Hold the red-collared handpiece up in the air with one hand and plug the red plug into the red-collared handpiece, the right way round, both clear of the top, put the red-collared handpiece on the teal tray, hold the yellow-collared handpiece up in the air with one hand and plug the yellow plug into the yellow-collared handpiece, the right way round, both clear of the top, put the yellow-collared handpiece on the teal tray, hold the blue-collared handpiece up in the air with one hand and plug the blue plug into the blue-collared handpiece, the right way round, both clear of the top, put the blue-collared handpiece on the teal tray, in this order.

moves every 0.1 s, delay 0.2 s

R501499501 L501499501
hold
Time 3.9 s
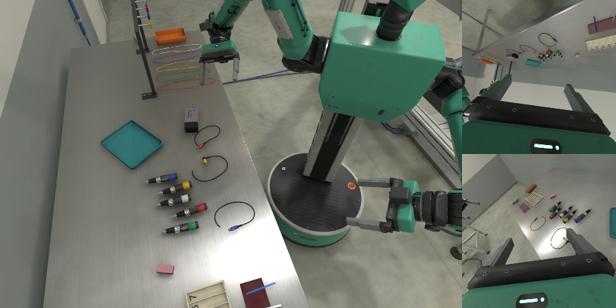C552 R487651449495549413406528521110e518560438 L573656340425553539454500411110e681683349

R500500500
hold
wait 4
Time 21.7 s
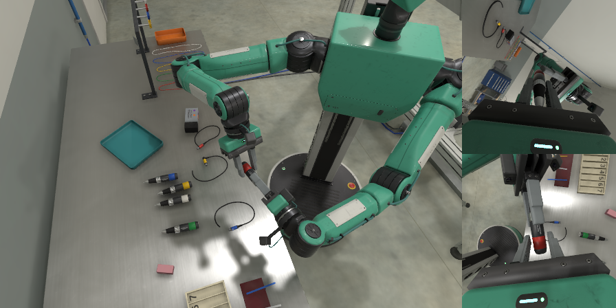C552 R511672371523591465416500445034e460655469 L514670367445500583465410476025e622688371

R483501530500505501500
R480503535501511500500
R480507535501516500500
R480511534501518501500
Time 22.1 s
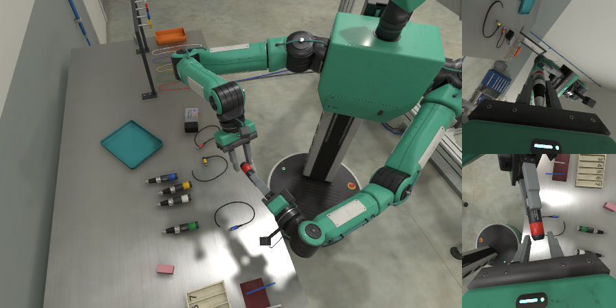C552 R506673379521591465415500448034e459652479 L514670367445500583465410476025e622688371

R482514533501518501500
R483517533501518500500
R483518533501518500500
R483519533502518500500
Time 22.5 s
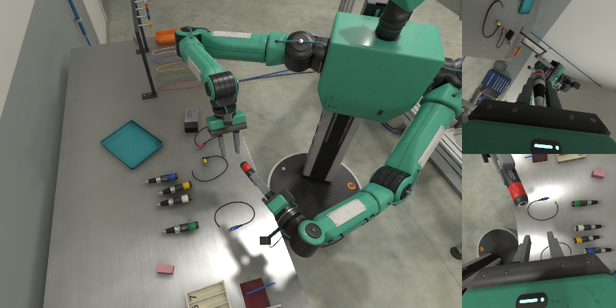C552 R497678393511592462404500472034e461644501 L514670367445500583465410476025e622688371

R484520533502518500500
R484520533501518500500
R484519533501518500500
R484519533501518500500
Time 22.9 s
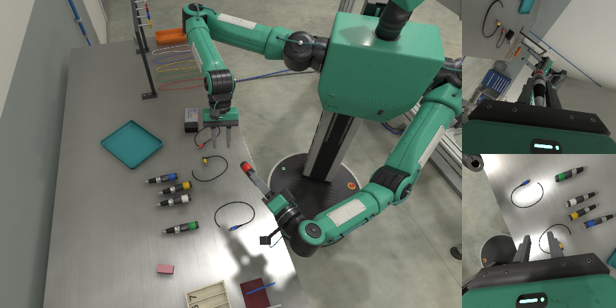C552 R489687408501593462400500499034e468632519 L514670367445500583465409476025e622688371

R485520533501518500500
R485520533502518500500e514486518
R484520533502518500500
R484520533501518500500
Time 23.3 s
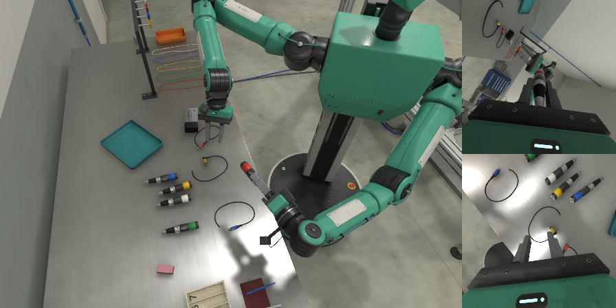C552 R483694420492593464403500523034e476622531 L514670367445500583465409476025e622688371

R485521533501518499500
R485521532501518499500
R487523526501517500500
R492525517501515500500
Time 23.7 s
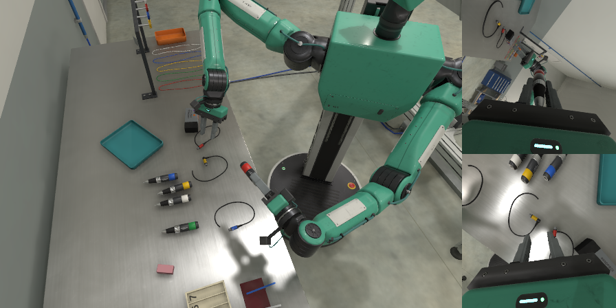C552 R475705436483594470414501552034e482616538 L514670367445500583465409476025e622688371

R497522509501511500500
R500511504
hold
R502498501500500500500
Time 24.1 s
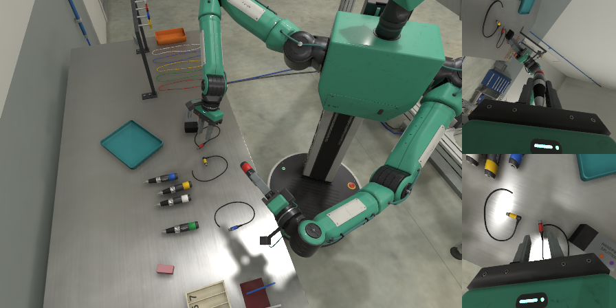C552 R471715444478594475427501568034e482616538 L514670367445500583465410476025e622688371

hold
hold
R497509498500500500487
R494519495
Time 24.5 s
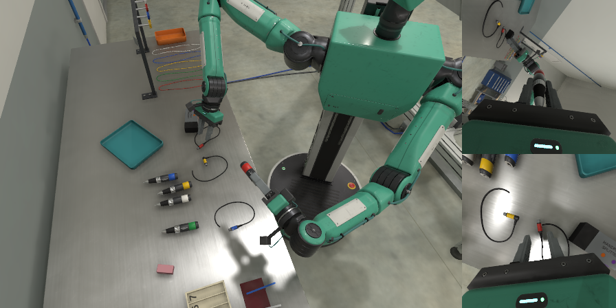C552 R470717445477594476428500570034e482616538 L514670367445500583465409476025e622688371

R493524494500501500500
R495522495
R497516497
R499510498
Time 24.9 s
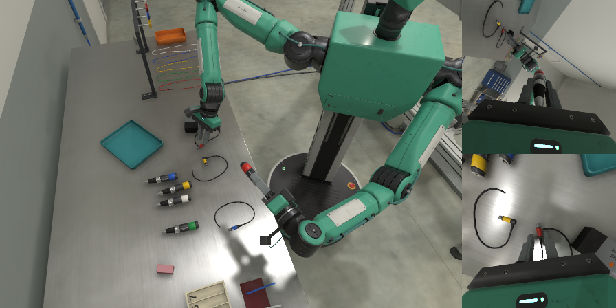C552 R468724443477595477429500570021e478620534 L514670367445500583465410476025e622688371

hold
R501500500
R500501500
hold
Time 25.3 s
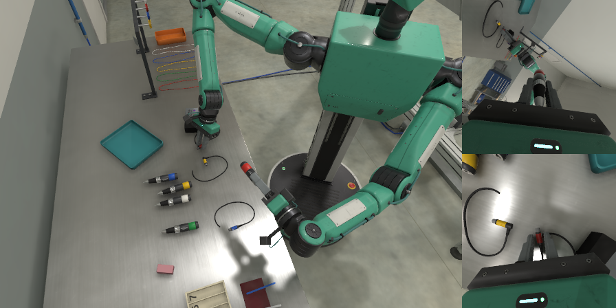C552 R467729442477595477429500570021e475623531 L514670367445500583465409476025e622688371

R500500500500500500479
hold
hold
hold
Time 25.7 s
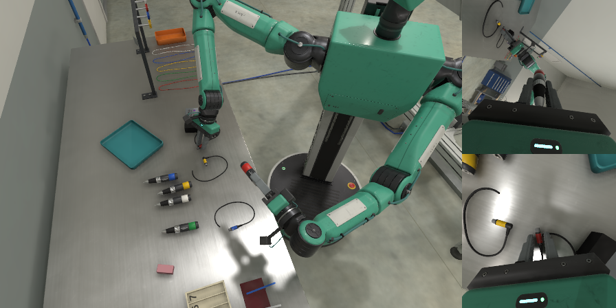C552 R467729441477595477429500570014e475623531 L514670367445500583465409476025e622688371

R501497500
R501484500
R501466501
R502452502e517487520
R502446501500499501500 L503498501500500501500
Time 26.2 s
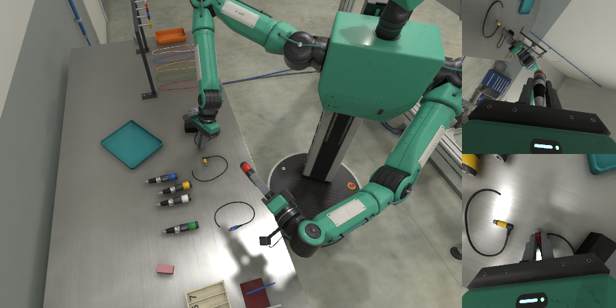C552 R466727441477595477429500571011e476622532 L514670367445500583465410476025e622688371

R502449500500495500500
R502454499500490500500
R503460498500485500500
R505464496500482500500
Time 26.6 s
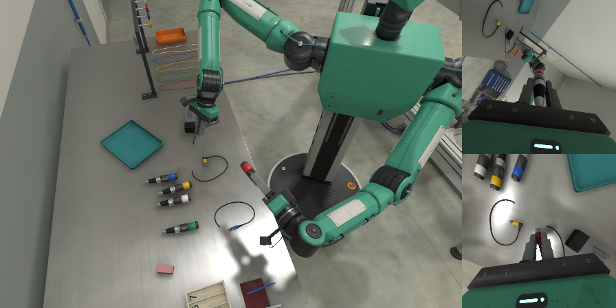C552 R467708441477594476428500569011e484615540 L515670367445499583465409476025e622688371

R507467492500481500500
R509469487500480500500e497507502
R512472483500480500500e490513495
R514476479499481500500
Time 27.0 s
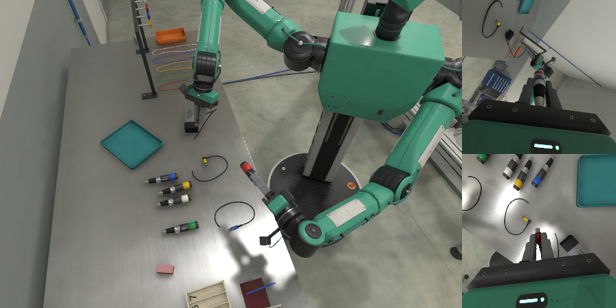C552 R468689439484594471412500548011e489612544 L514670367445499583465409476025e621688371

R516480476499481500500
R518484473500481500500
R519487472500481501500
R519490472500481501500
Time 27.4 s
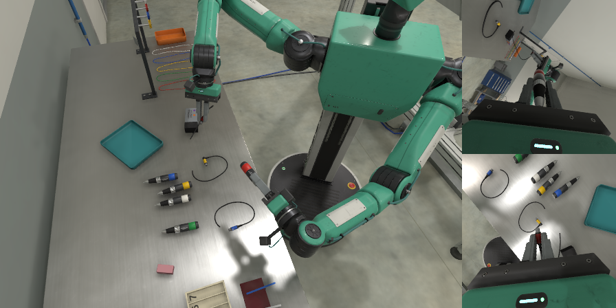C552 R474679430494594467402500520011e484617541 L514670367445499583465409476025e621688371

R519490472500481500500
R519490472499481499500
R519491472499481500500
R520491472500481500500
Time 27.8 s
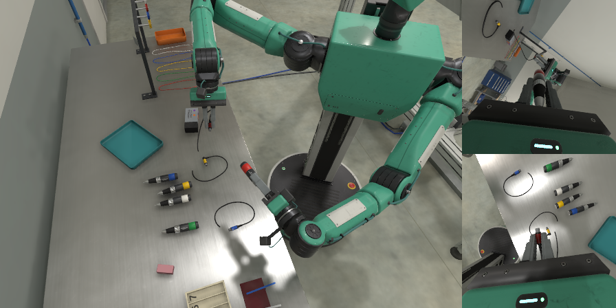C552 R481674417503594467400500491011e474625529 L514670367445499583465409476025e622688371

R520492471500481500500
R520493472500481500500
R519496475500483500500
R517497479499487500500
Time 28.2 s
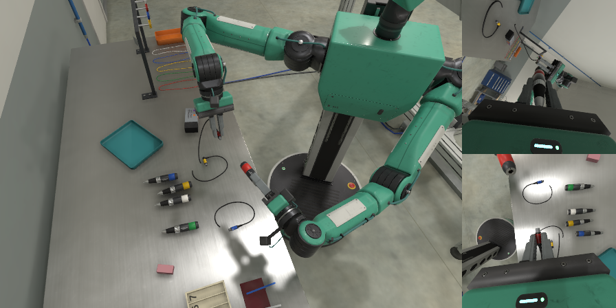C552 R489671405513594469407500463011e464637512 L514670367445499583465409476025e622688371

R511498488499493500500
R505498497
hold
hold
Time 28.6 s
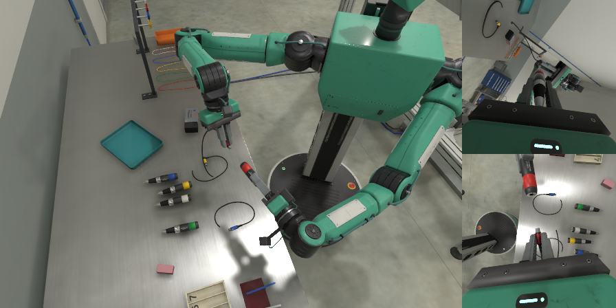C552 R495670396519594471416500446011e460646497 L514670367445499583465409476025e622688371

hold
hold
R502499500
hold
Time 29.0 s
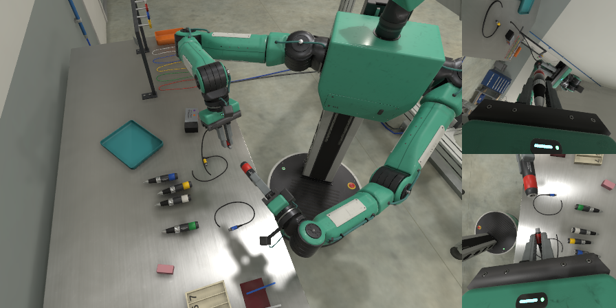C552 R496670396519594471416500445011e460646497 L514670367445499583465409476025e622688371

hold
hold
R501499501
hold
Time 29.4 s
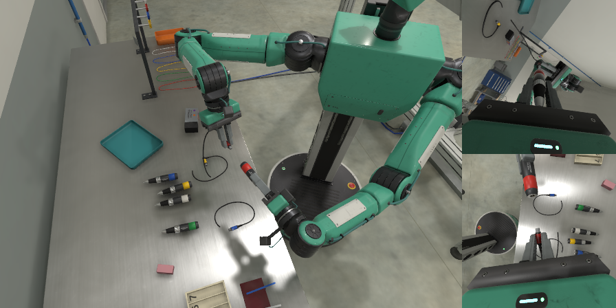C552 R496670395519594471416500445011e460646497 L514670367445499583465409476025e622688371

hold
hold
hold
hold
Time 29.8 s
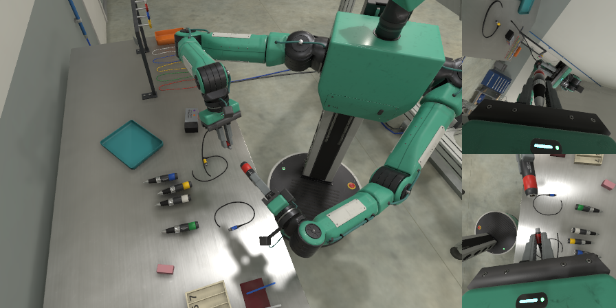C552 R496670395519594471416500445011e460646497 L514670367445499583465409476025e622688371

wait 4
R507499492501500501500 L502498501509500487500
R513500484 L502498501518500473500
R516501479502499501500 L501499500522500468500
R515501480 L501499501522501468500
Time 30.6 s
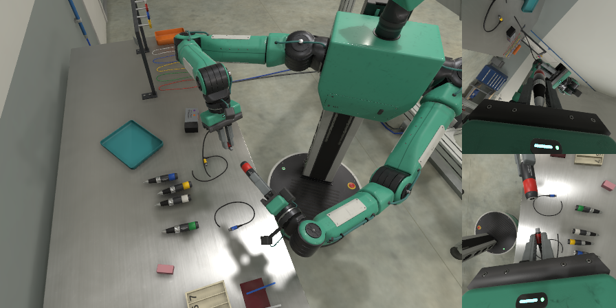C552 R497670393519594472416500445011e460647494 L514670367445499583453417468025e622688371

R512500485501500501500 L502498502522501468500
R509499491e500503484 L502498502520500470500
R506499495 L502498502512500482500
R504499497 L502498501504500494500
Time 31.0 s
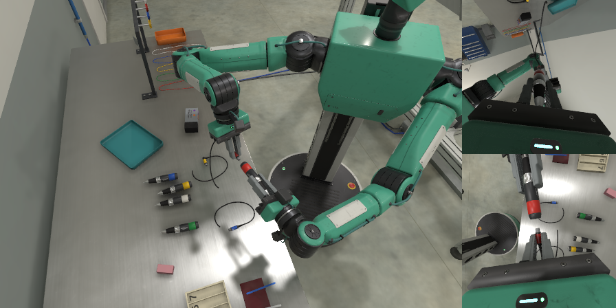C552 R502671385518595474417501445011e459653480 L514670367445499584423463449025e622687370

hold
hold
hold
hold
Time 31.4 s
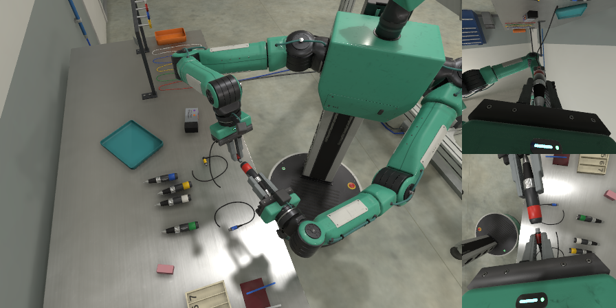C552 R503671384517595474417500445011e459653477 L514670367445500583419475447025e623687369

hold
hold
R502499501
hold
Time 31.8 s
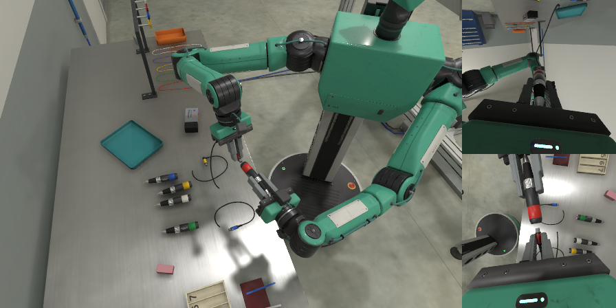C552 R503671384518595474417500445011e459653477 L514670367445500583419475447025e623687369

hold
hold
hold
hold
hold
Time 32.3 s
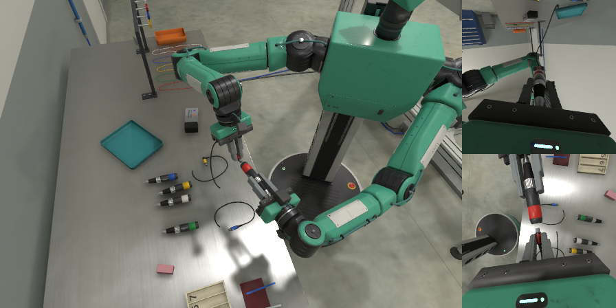C552 R503671384518595474417500445011e459653477 L514670367445500583419475447025e623687369

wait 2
R502498500499500501500
R503498498499501501500
R504498496
R505499496
R505499496
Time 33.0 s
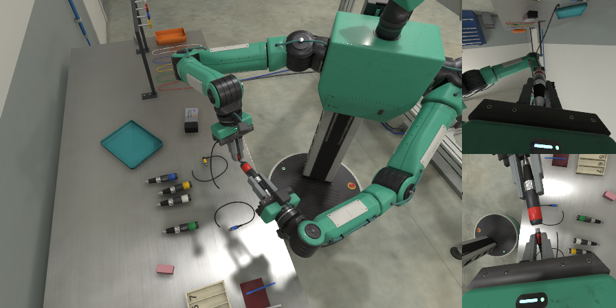C552 R504671383517595473416499445011e459654477 L514670367445500583419475447025e623687369

R505499495
R506499494
R507499492
R508499492
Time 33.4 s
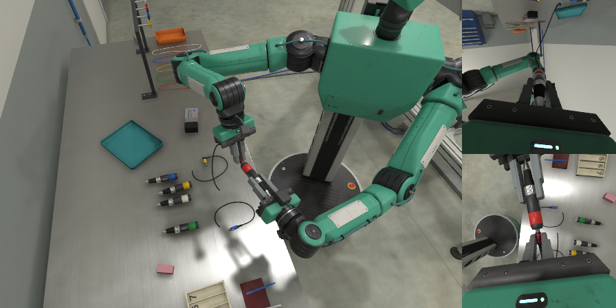C552 R505671381516595474416499446011e460655473 L515670366445500583419475447025e623687369

R508499492
R507499494
hold
R502499501
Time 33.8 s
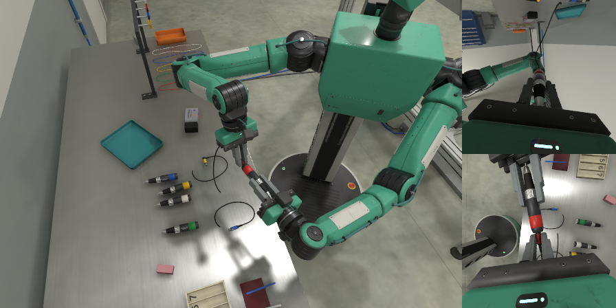C552 R507671378516595475416499446011e460656469 L515670365445500583419475446025e623686369

R500498505
R499498506
R499499506
R500499504
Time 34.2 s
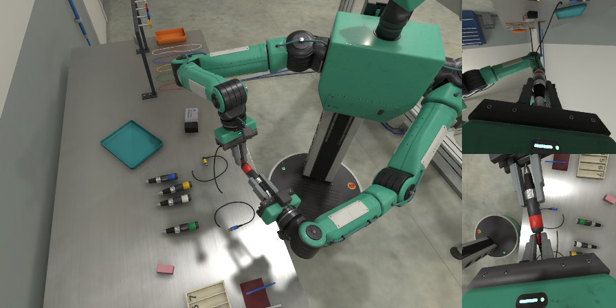C552 R506671379516595474416499446011e460655471 L515670366445500583419475447025e623687369

R500499503500500500500
hold
hold
hold
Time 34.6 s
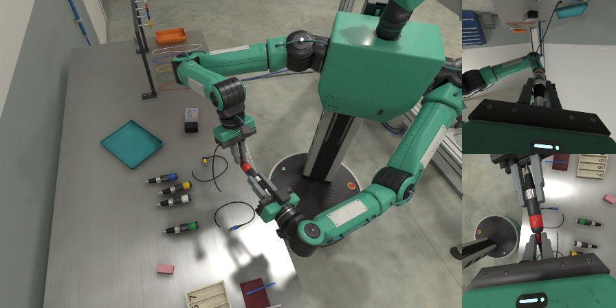C552 R505671381517595473416499445011e460655473 L514670367445500584419475447025e623687370

hold
hold
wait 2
R501499502500500500523
hold
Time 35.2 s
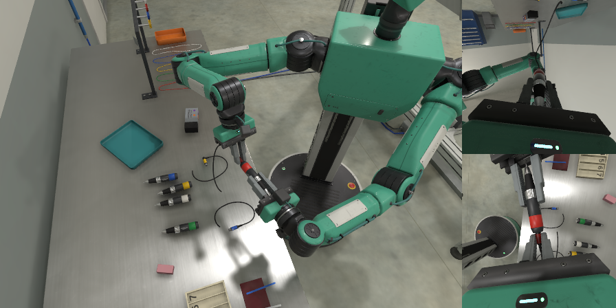C552 R505671381517595473416499445011e460655473 L514670367445500584419475447025e623687370

hold
hold
R503499498
R507499491497500498500
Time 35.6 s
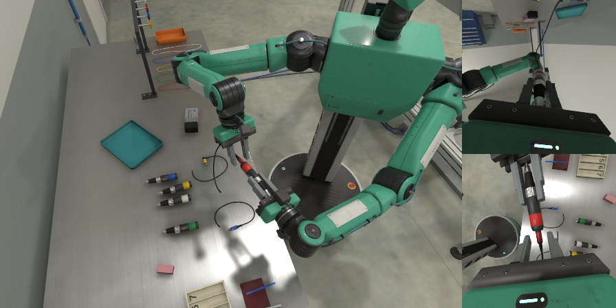C552 R505671381517595473416499445034e460655474 L514670367445500583419475447025e623687369

R512500484495500496500
R515501481494500496500
R514501482494500496500
R508500490
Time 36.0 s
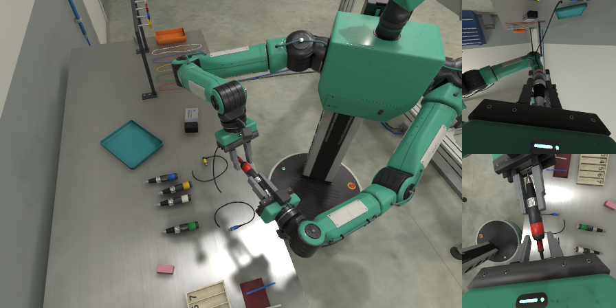C552 R508671377520593469416500445034e460656471 L514670367445500583419475447025e623687369

hold
R502499501499500500500
hold
hold
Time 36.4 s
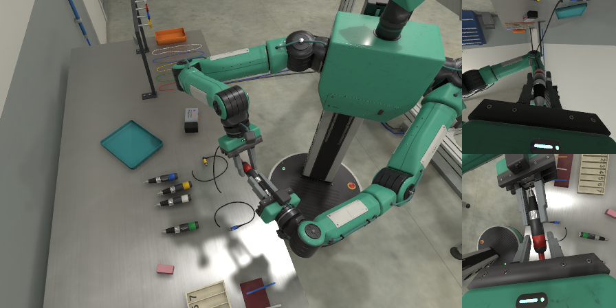C552 R511672372523591465416500446034e461658468 L514670367445500583419475447025e623687369

R501499501500500500466
hold
hold
hold
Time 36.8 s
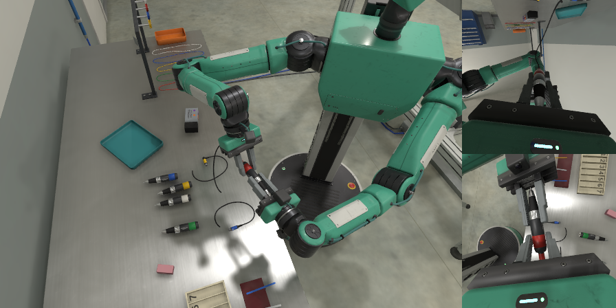C552 R511672372523590464416500445028e461658469 L514670367445500583419475447025e623687369

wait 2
L502498501501500500527
hold
L502499501500500500500
hold
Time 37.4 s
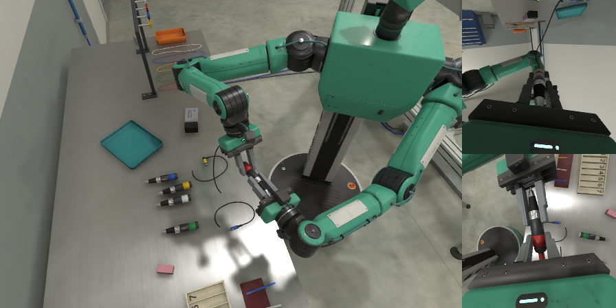C552 R511672372524590464416500445025e461658469 L514670367445499583419475446035e623687369

R500498504 L503499499
R492498516500501500500 L508499491
R482498528500505500500 L514499483
R473498535499511500500 L520499475
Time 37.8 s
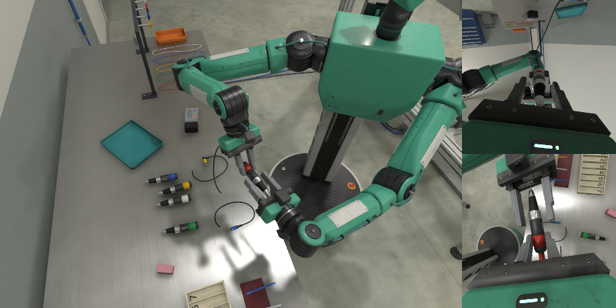C552 R511672372523590464416500445025e460658470 L514670367445499583419475447052e623687369

R469498537499516500500 L523498471
R465498536500519500500 L521498473
R463499534500519500500 L516499480498500503500
R461500532500519500500 L509499490490500515500e500492495
